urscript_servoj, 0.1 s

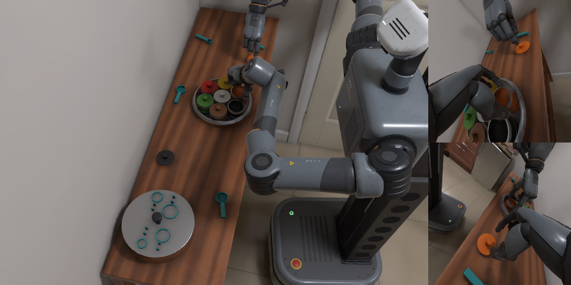R joints -41 79 38 113 120 -79 -74, 355 -454 64, 1 -1 -100, 26 97 -1, 23, tips 17 19 124, 26 72 125, 6 44 75, -13 40 67. L joints 78 13 -81 101 47 -60 46, 414 -263 57, 7 3 -100, -42 91 0, 33, tips 17 -12 123, 26 -78 125, 6 -45 63, -14 -43 56. Torso joints 645. Base. Camera 492 737 1209, 1 -56 -83, -100 -1 0
servoj([-0.7081, 1.3751, 0.6632, 1.9670, 2.0961, -1.3826, -1.2854]) # right
rq_move(194) # right
set_thumb([0.017, 0.019, 0.124]) # right
set_index([0.026, 0.072, 0.125]) # right
set_middle([0.006, 0.044, 0.075]) # right
set_ring([-0.013, 0.040, 0.067]) # right
servoj([1.3645, 0.2185, -1.4093, 1.7636, 0.8259, -1.0509, 0.7953]) # left
rq_move(168) # left
set_thumb([0.017, -0.012, 0.123]) # left
set_index([0.026, -0.078, 0.125]) # left
set_middle([0.006, -0.045, 0.063]) # left
set_ring([-0.014, -0.043, 0.056]) # left
set_torso([0.645])
set_base([0.000, 0.000, 0.0000])

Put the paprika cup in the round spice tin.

servoj([-0.7068, 1.3761, 0.6603, 1.9655, 2.0960, -1.3815, -1.2865]) # right
rq_move(201) # right
set_thumb([0.017, 0.018, 0.124]) # right
set_index([0.026, 0.068, 0.124]) # right
servoj([1.3534, 0.2140, -1.4279, 1.7546, 0.8072, -1.0346, 0.8018]) # left
rq_move(208) # left
set_thumb([0.019, -0.028, 0.121]) # left
set_index([0.025, -0.062, 0.122]) # left
set_ring([-0.013, -0.043, 0.056]) # left
